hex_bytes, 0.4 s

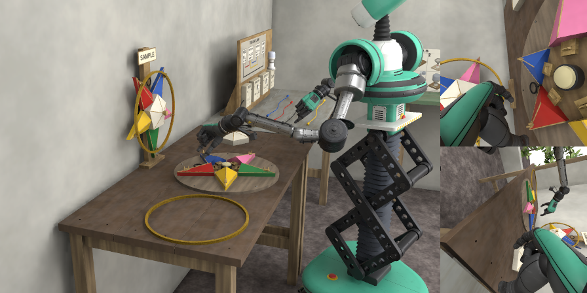R 371 626 2214, -60 76 23, -35 1 -94, 45, tips 16 6 124, 15 88 126, 7 43 74, -10 40 66, -21 39 59. L -69 622 1736, -62 76 -18, 27 0 -96, 45, tips 15 -6 124, 15 -88 125, 6 -44 74, -10 -41 66, -21 -39 60. Base. Camera 720, 0 33 95, 100 0 0

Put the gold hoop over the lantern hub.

8008008008008008008998008008008008008008008008008008008008008008008008008008008008008808008008008008008008008008008008008008008008007F59C6892
